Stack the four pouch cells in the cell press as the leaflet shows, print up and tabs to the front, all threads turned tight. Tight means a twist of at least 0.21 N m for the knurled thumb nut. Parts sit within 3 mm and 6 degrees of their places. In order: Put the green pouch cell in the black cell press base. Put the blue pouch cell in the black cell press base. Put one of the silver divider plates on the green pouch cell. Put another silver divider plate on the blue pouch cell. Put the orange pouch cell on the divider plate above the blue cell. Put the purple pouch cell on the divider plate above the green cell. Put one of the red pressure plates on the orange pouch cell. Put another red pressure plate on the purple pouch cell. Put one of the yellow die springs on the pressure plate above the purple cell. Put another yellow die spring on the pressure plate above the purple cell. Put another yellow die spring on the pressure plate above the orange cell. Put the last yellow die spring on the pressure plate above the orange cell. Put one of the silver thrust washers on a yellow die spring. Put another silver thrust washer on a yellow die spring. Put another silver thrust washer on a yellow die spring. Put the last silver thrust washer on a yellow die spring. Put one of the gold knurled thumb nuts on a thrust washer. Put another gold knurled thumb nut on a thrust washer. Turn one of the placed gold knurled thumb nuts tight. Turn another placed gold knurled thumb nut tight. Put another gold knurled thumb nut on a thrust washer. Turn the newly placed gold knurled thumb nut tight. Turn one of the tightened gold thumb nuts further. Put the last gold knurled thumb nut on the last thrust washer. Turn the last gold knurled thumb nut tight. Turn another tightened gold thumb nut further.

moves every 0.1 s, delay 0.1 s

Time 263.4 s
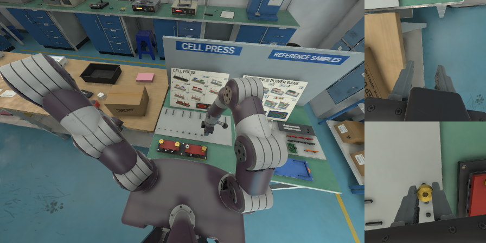C558 R539684339500600501496501400025e544565312 L413665328513598512461517409039e425544301

R477485478499453500500
R477489478500453500500
R478492479500453500500
R478494478499453500500
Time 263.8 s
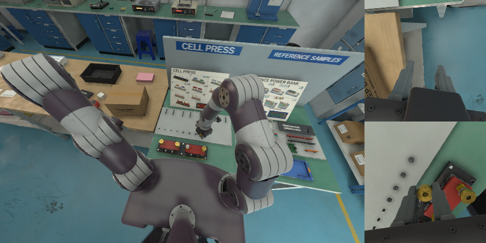C558 R529678330500600500561500421025e538557304 L413665328513598512461517409039e425544301

R477496477499453500500
R476497476500453501500
R473499475500454501500
R472501474499456500500
